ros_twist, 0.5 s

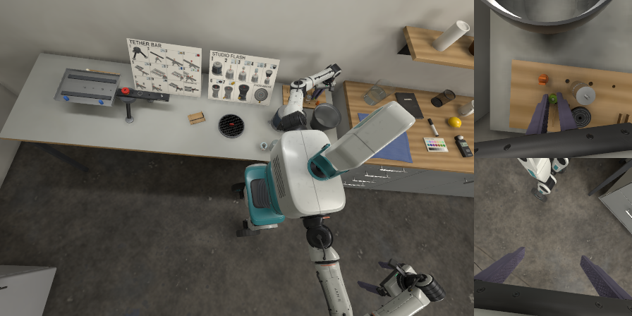R 329 -431 254, 0 0 -100, 90 43 0, 128. L 439 645 37, -1 0 -100, -100 -10 1, 18. Base. Camera -362 -197 1218, 16 33 -93, 99 -12 12

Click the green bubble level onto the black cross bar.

right_twist: {linear: {x: 0.000, y: 0.000, z: 0.000}, angular: {x: 0.00, y: 0.00, z: 0.00}}
right_gripper: {position: 0.128}
left_twist: {linear: {x: -0.051, y: -0.013, z: 0.148}, angular: {x: 0.00, y: 0.00, z: -0.44}}
left_gripper: {position: 0.000}
cmd_vel: {linear: {x: 0.000, y: 0.000}, angular: {z: 0.000}}
